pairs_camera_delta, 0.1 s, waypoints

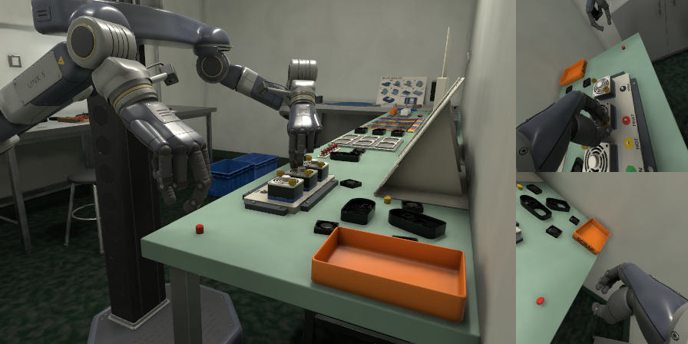R -109 37 511, -1 96 26, 88 13 -45, 24, tips 15 28 125, 24 66 126, 7 66 126, -10 40 66, -21 39 59. L 92 -25 865, 0 97 26, 6 -26 96, 4, tips 20 -37 123, 24 -58 126, 6 -55 124, -9 -40 61, -21 -40 55. Base. Camera 267, 0 -97 -26

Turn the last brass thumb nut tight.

R: position x=+0 y=+0 z=+0 rotation rx=+0.1 ry=+0.2 rz=-0.1 grip=-1 thumb thumb_x=+0 thumb_y=+0 thumb_z=+0 index index_x=+0 index_y=+0 index_z=+0 middle middle_x=+0 middle_y=+0 middle_z=+0 ring ring_x=+0 ring_y=+0 ring_z=+0 little little_x=+0 little_y=+0 little_z=+0 | L: position x=-1 y=+0 z=+0 rotation rx=-0.3 ry=+5.4 rz=+1.8 grip=-4 thumb thumb_x=-5 thumb_y=-16 thumb_z=-6 index index_x=-2 index_y=+12 index_z=-4 middle middle_x=+0 middle_y=+6 middle_z=-3 ring ring_x=-1 ring_y=-1 ring_z=-3 little little_x=+0 little_y=+0 little_z=-1 | base forward=+0 left=+0 turn_left=+0.0
